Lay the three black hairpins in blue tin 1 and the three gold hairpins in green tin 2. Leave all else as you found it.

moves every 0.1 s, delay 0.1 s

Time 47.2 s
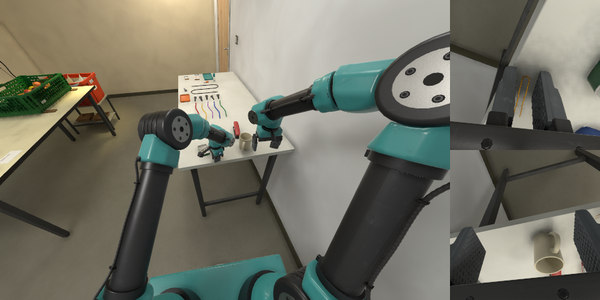C545 R547623379500600500401500485094 L489674406499600500454500589010

hold
hold
hold
L500503499
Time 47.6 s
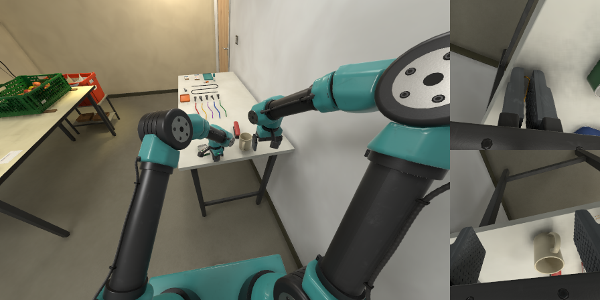C545 R547623379500600500401500485094 L489674406499600500454500589007

hold
hold
L500495500499494500500
L500487500500488500500
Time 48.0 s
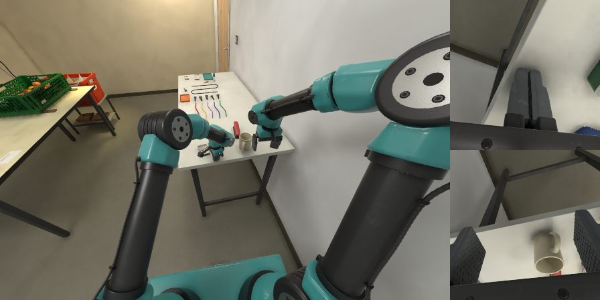C545 R547623379500600500401500485094 L489674406499600499453500588001

L499483500500484500500
L499485500500482501500
L497486503500482500500
L495486504500482500500
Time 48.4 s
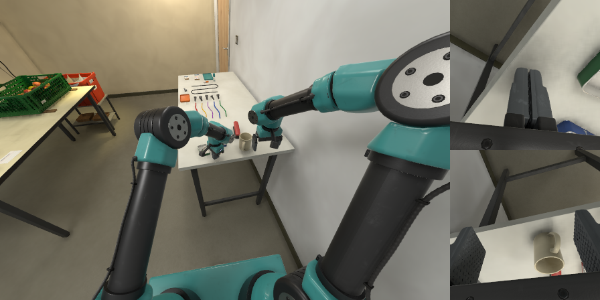C545 R547623379500600499401500485094 L488667406498600499433499574001

L492489505500482500500
L492491506500482500500
L489494507500482500500
L488497507500482500500
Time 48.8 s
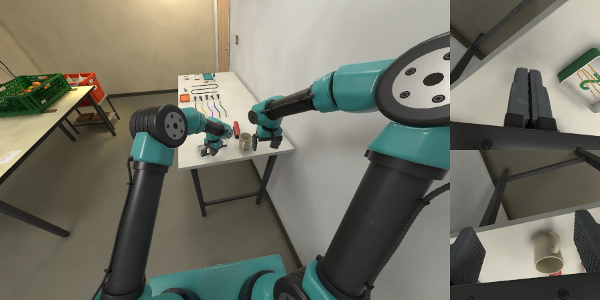C545 R547623379500600500401500485094 L485662409499600499415500553001

L488499508501482500500
L488500509501481500500
L488501508500481500500
L488501508500482500500
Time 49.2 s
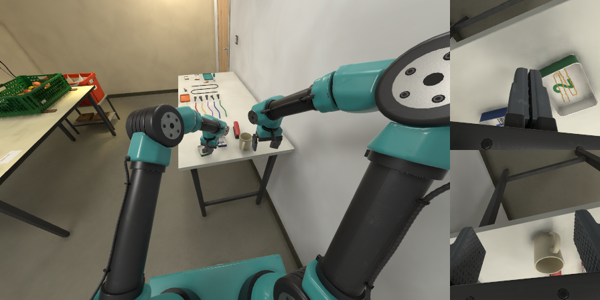C545 R547623379500600500401500485094 L480662412499600500404500527001

L488501508500482500500
L488501508500482500500
L488501508500482500500
L488501508500482500500
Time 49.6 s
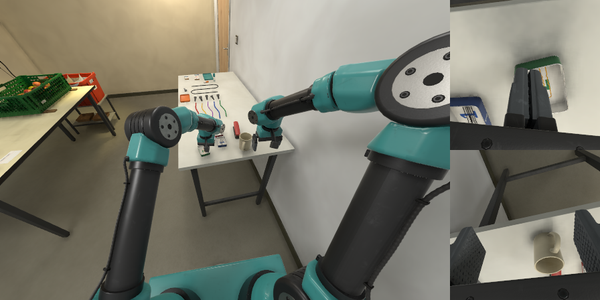C545 R547623379500600500401500485094 L475662416500600500400500501001

L488501508500482500500
L489500508501482500500
L493500505501489500500
hold
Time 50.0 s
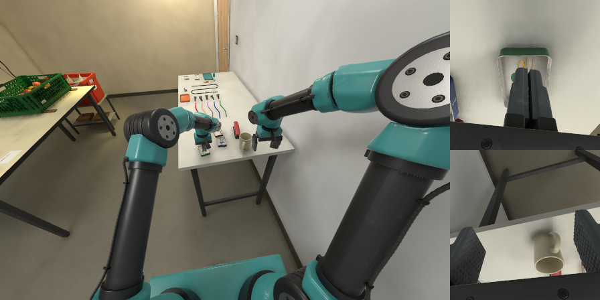C545 R547623379500600500401500485094 L470663419500600500403500475001

hold
hold
L501508502500499500500
L501516505
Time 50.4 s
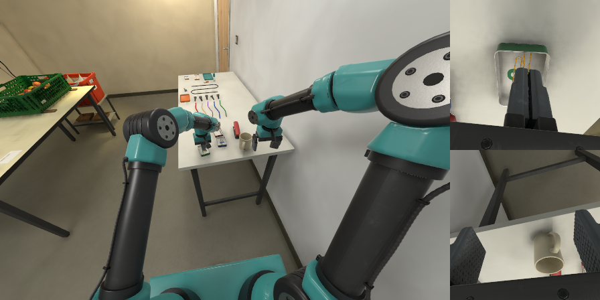C545 R547623379500600500401500485094 L470664419500600500404500473001

L501519504
L500516501
L500512500
L500508500500500500511
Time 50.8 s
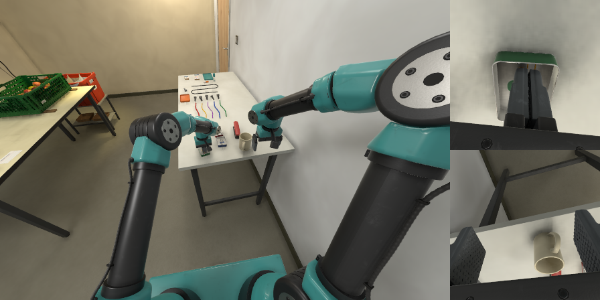C545 R547623379500600500401500485094 L470671420500600500404500473001

L500504500
hold
hold
hold
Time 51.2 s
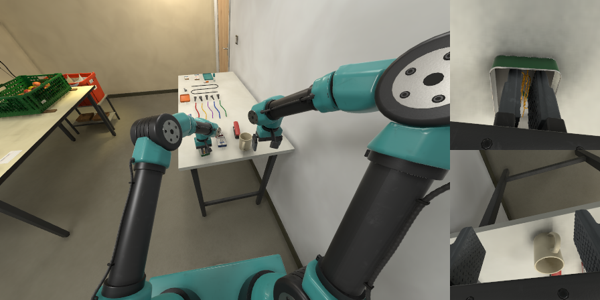C545 R547623379500600500401500485094 L470672420500600500404500473012

hold
hold
hold
L500490500
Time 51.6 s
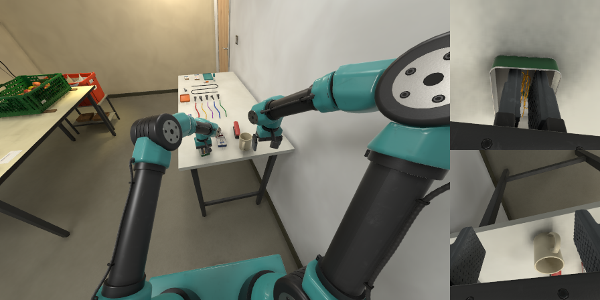C545 R547623379500600499401500485094 L470672420500600500404500473012

L500478499500500500540
L501466497500500500540
L502459494500500500540
L504455486500500500540
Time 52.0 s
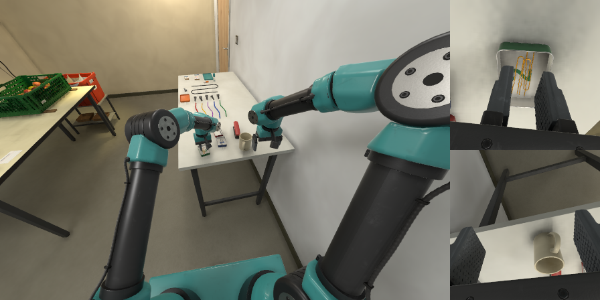C545 R547623379500600499401500485094 L470659419500600500404500473035

L507457478499500500540
L509464470500500500540
L509474466500500500540
L508482468499500500532
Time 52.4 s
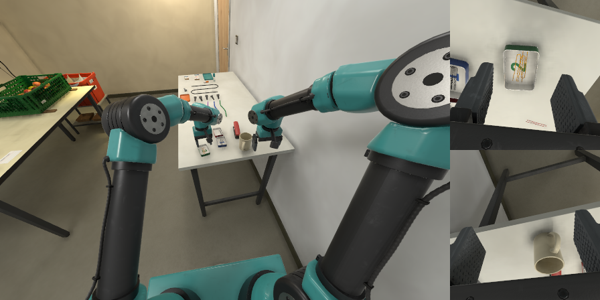C545 R547623379500600499401500485094 L473643407500600501404500473071

L508489473
L504496486
L501499495
hold
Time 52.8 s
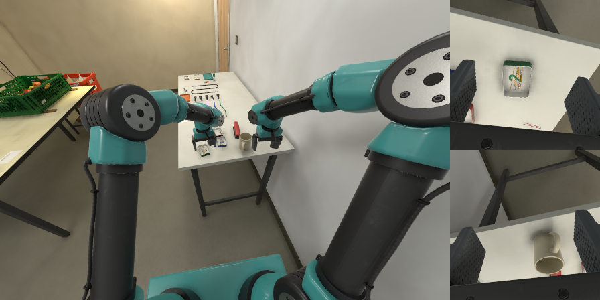C545 R547623379500600499401500485094 L475640400500600500404500473094

hold
hold
hold
hold
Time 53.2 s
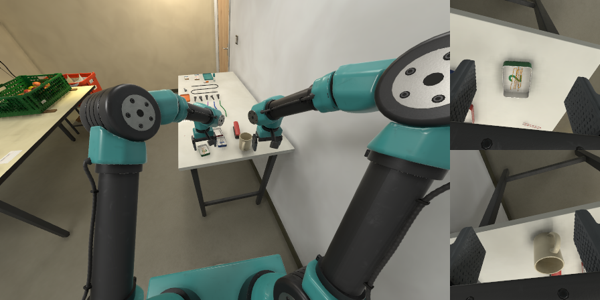C545 R547623379500600499401500485094 L476640400500600500404500473094

hold
hold
hold
hold
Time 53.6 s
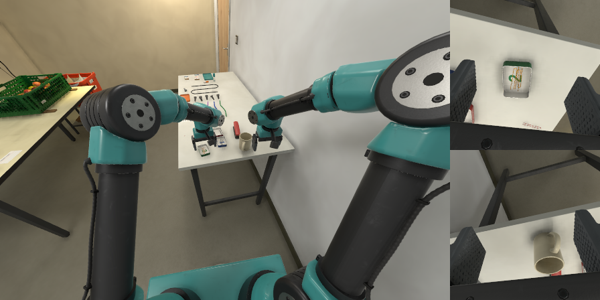C545 R547623379500600499401500485094 L476640400500600500404500473094

done
